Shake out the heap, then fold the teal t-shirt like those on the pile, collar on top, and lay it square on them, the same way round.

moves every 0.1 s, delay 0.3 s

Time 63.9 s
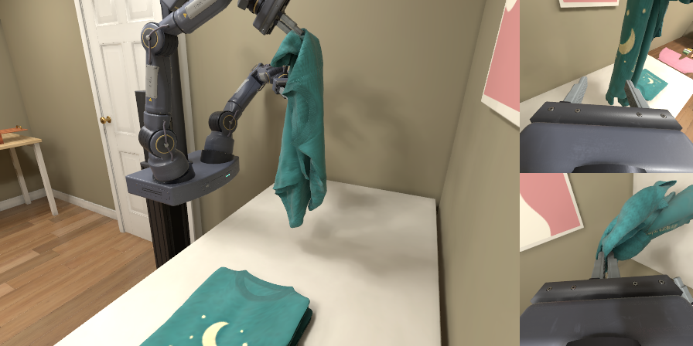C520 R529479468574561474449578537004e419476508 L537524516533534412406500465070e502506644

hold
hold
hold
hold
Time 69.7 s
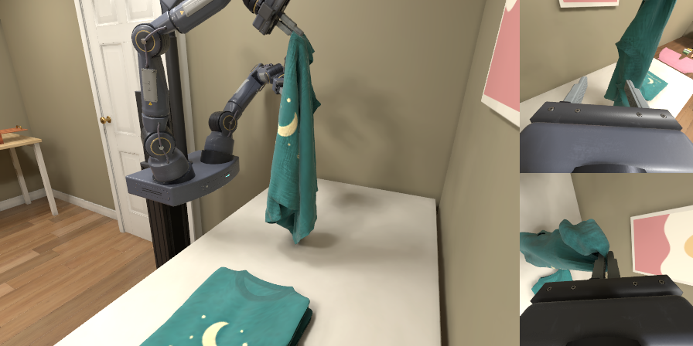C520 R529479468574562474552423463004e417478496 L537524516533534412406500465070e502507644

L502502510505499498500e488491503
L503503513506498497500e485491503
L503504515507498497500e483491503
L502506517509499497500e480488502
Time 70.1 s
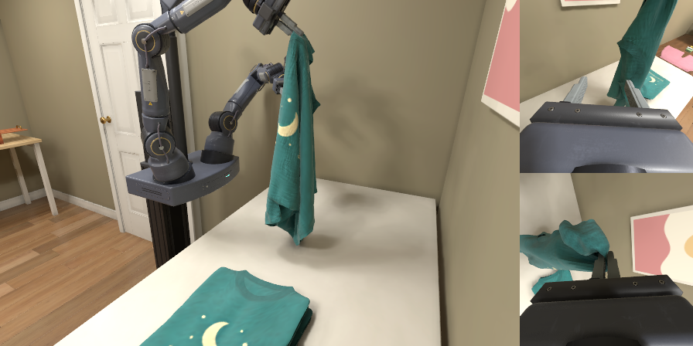C520 R529479468574562474552423463004e416477496 L538525518535536414407503464070e499505645

L501507518511499496500e477486500
L500510518512500496500e475484497
L498512517513501497500e475483494
L496514517514502498500e474482491
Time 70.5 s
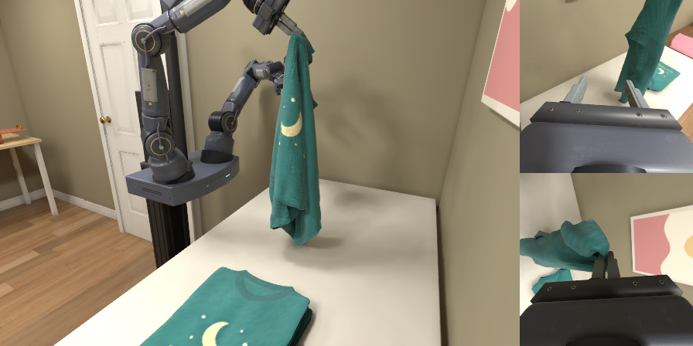C520 R529479468574562474552423463004e416477496 L540527523538543418408510463070e494502646

L493517516515503499500e474481487
L491520513515505501500e475481483
L489522510515507502500e478480478
L487523507514509503500e482481475
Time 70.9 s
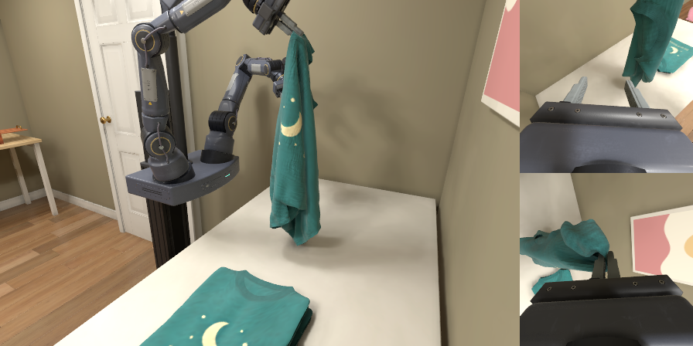C520 R529479468574562474552423463004e416477496 L540532531539556427408521467070e483495644

L485525505513510505500e485482471
L484527502511511506500e490484469
L483529498508513508500e495485466
L483528495505514509500
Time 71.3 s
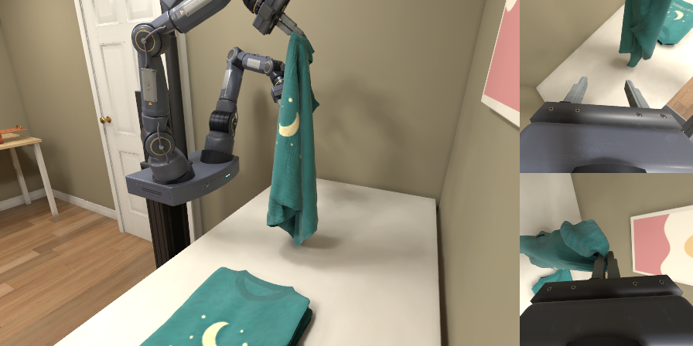C520 R529479468574562474552423463004e416477496 L535542536530573438405524483070e472485633

L485527493503513510500
L485526491500513510500e512494466
L488524489496512510500e518498470
L490522488493511510500e522500473
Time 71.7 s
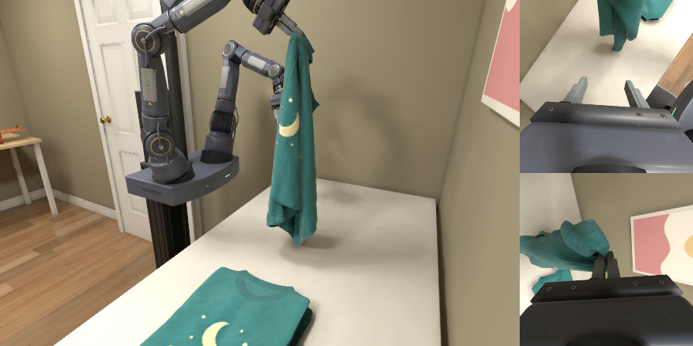C520 R529479468574562474552423463004e416477496 L529555535510582443401514503070e471480618

L493520487490509509500e525503474
L497517487488507508500e527506478
L501514488487505507500e528508482
L504512489485503506500
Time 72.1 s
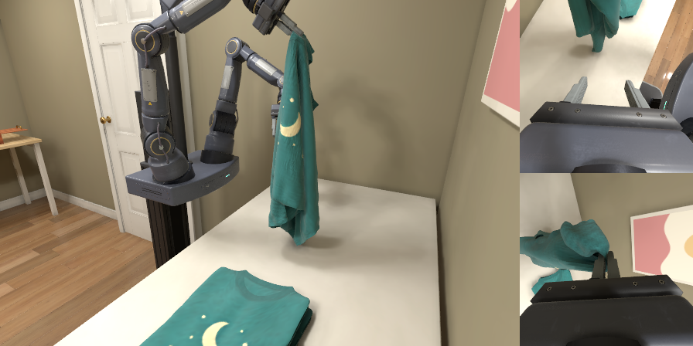C520 R529479468574562474552423463004e416477496 L524565530488578439402500520070e480479606

L507510490485501504500
L509509492485500502500
L511507493486498501500
L512505495488497501500e523513499
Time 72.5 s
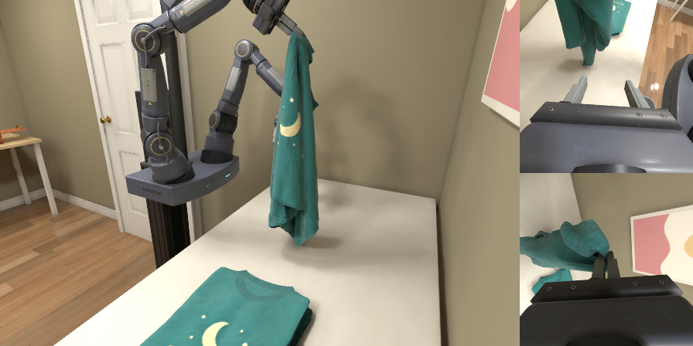C520 R529479468574562474551423463004e416477496 L525571525477565428404494526070e489482601

L512504497490497500500
L511503499491496500500
L509502499492496500500
L507502500494497499500
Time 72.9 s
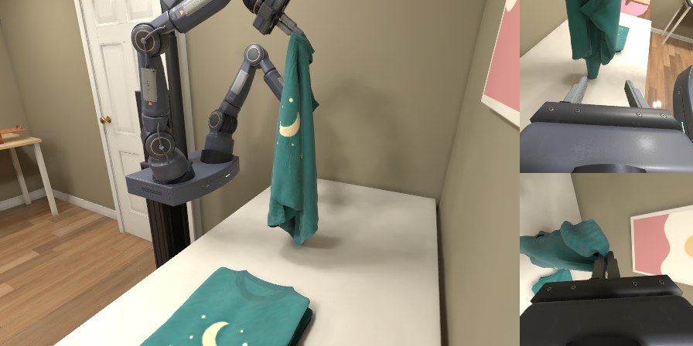C520 R529479468574562474552423463004e416477496 L530574522477547415403497525070e501488598

L504501500
L501500500499499500500
hold
hold
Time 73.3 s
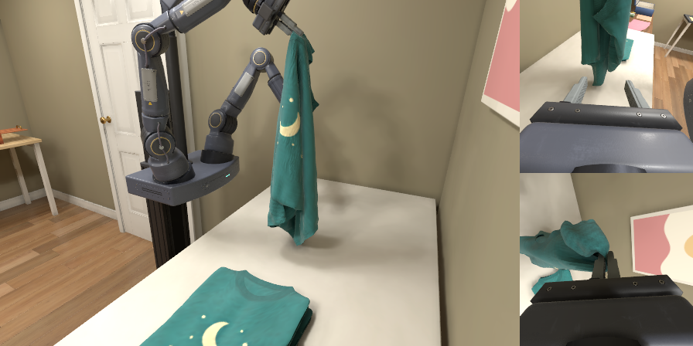C520 R529479468574562474552423463004e416477496 L534576521481539410402499520070e504490598

hold
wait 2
L493503491497502500497
L487507482495503501493
R499499500 L484510477494504501500
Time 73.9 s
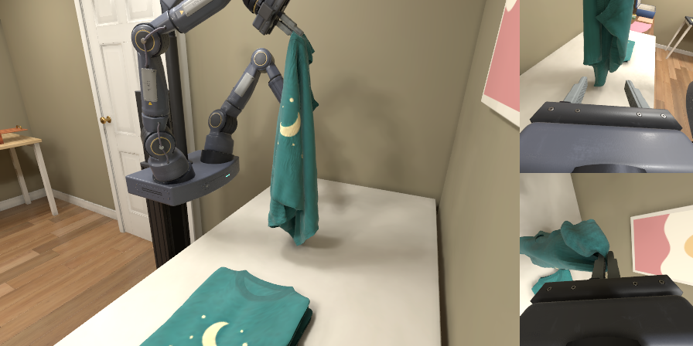C520 R529479468574562474552423463004e416477496 L535576521482538409402500520070e505491598

L485509478494504501490
L486508480495504501500
L486507480495504501496
L486505480494504501500
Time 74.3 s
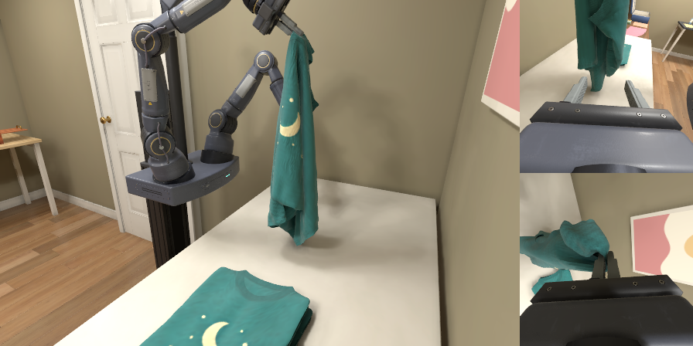C520 R529479468574562474552423463004e416477496 L531578515478532408403500523069e509494595

L487505481494503502496
L488504482494503502500
L488504482495504501500
L488504481
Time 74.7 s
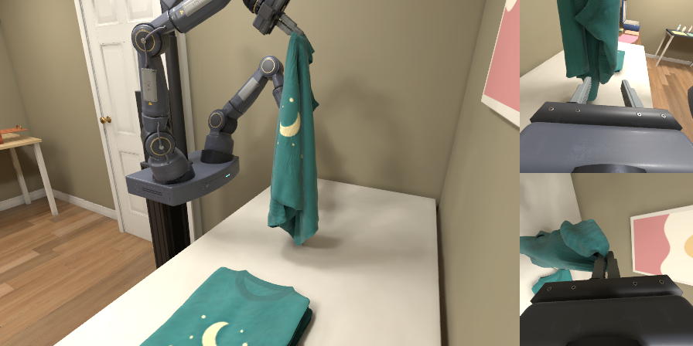C520 R529479468574562474552423463004e416477496 L525582505471523407405500530051e516501588

L488504480499501500500
L489504479
L490503478
L491503479
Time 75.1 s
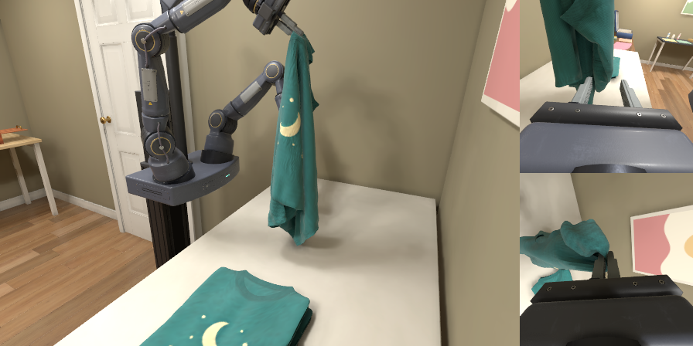C520 R529479468574562474552423463004e416477496 L520584497467517407406500534052e519505583

L492502482
L493502487
L496501492
L498500497
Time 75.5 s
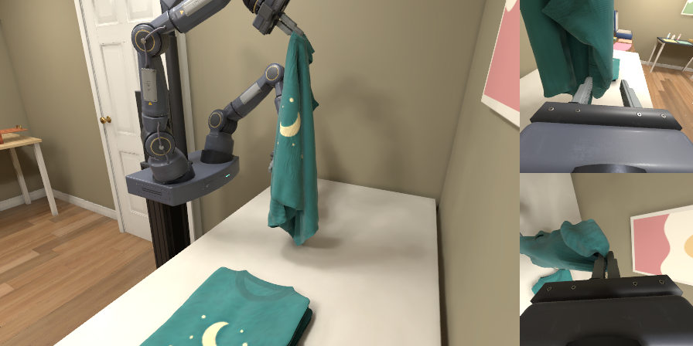C520 R529479468574562474552423463004e416477496 L516586488467517407406500534052e520508578

hold
hold
hold
hold
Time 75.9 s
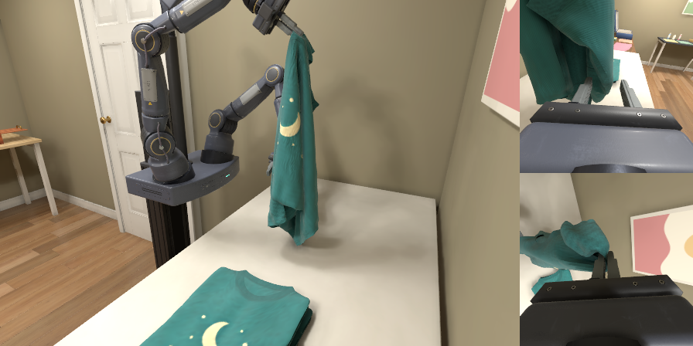C520 R529479468574562474552423463004e416477496 L515586485467517407406500534052e520508576

hold
L500499501
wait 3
L496500494
L494501489500500500496
L494501489
L496500493
L497500497
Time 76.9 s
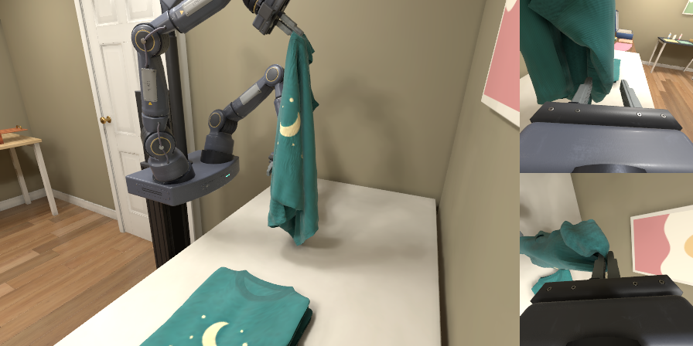C520 R529479468574562474552423463004e416477496 L515586484467517407406500534052e520508576

hold
hold
L499499501500500500460
L499499501500500500460
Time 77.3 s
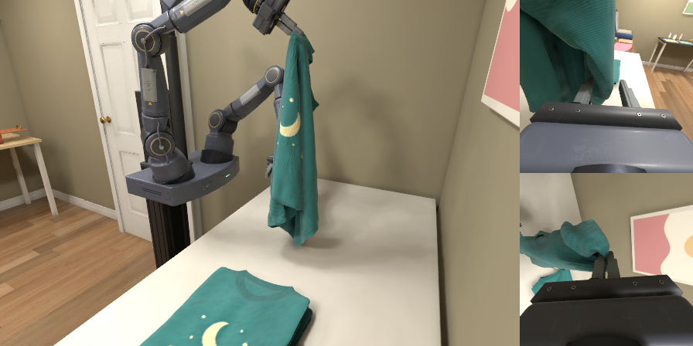C520 R529479468574562474552423463004e416477496 L513587481467517407406500534048e520510574

L499499500500500500466
hold
hold
hold
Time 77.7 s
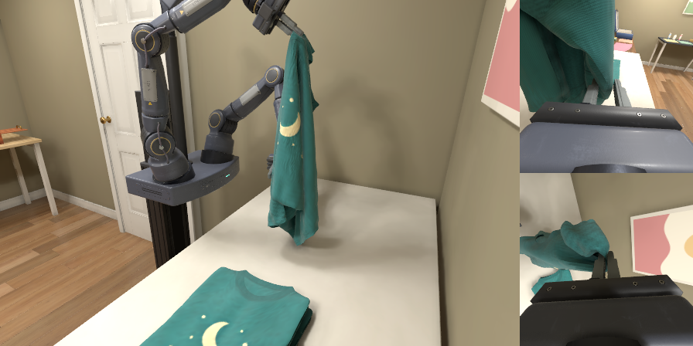C520 R529479468574562474552423463004e416477496 L513587481467517407406500534012e520509574

hold
hold
hold
hold
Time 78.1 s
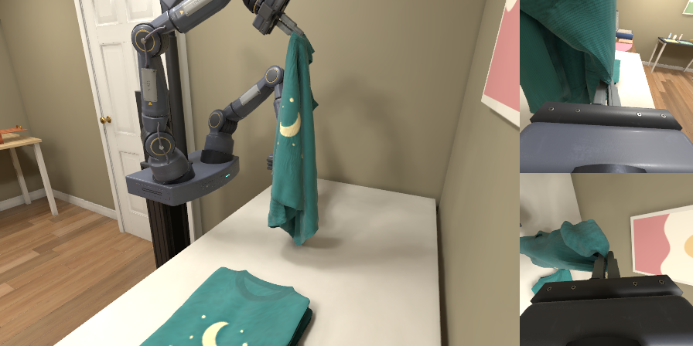C520 R529479468574562474552423463004e416477496 L513587481467517407406500534002e520509574

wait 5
R498499498505504498500 L507497507502498497500
R498499496510509496500 L515494513505497493500
R498498495513511495500 L519492516506497492500
R498499495513511495500 L518492516506498492500
R498499493513511496500 L518491515506498492500e486483509
